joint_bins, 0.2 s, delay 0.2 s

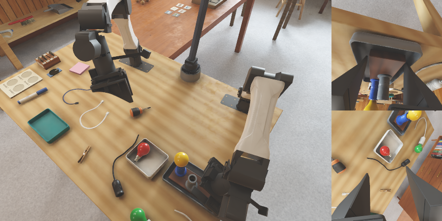R joints 29 20 68 66 75 76, 410 -11 215, 26 43 -86, 62 61 49, 75. L joints -11 41 71 74 64 -105, 487 346 23, -1 -45 -89, 100 -5 1, 75. Camera 733 351 696, -53 -37 -77, -54 84 -3

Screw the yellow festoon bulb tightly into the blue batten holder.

128 128 128 128 128 128 254 125 118 123 136 128 124 254
